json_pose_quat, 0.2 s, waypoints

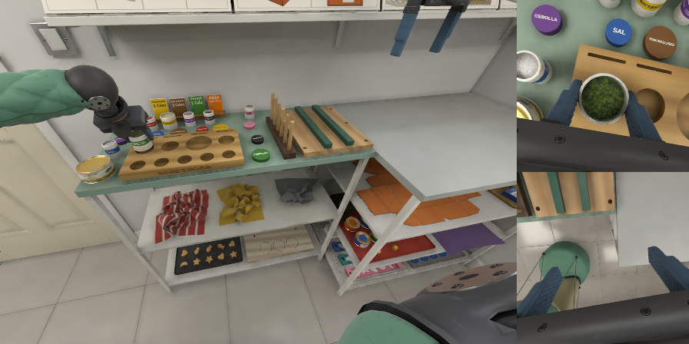R 505 -543 308, 0 0 -100, 0 -100 0, 110. L 756 138 70, 49 -7 -87, -14 -99 0, 53. Base. Camera 138 -31 397, 70 -25 -67, -34 -94 0
{"right": {"position": [0.505, -0.543, 0.308], "rotation": [0.001, -1.000, 0.000, 0.001], "gripper": 0.110}, "left": {"position": [0.756, 0.138, 0.070], "rotation": [0.018, 0.964, -0.070, 0.258], "gripper": 0.053}, "base": [0.000, 0.000, 0.000]}

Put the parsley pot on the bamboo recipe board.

{"right": {"position": [0.505, -0.542, 0.309]}, "left": {"position": [0.755, 0.138, 0.065], "gripper": 0.044}}
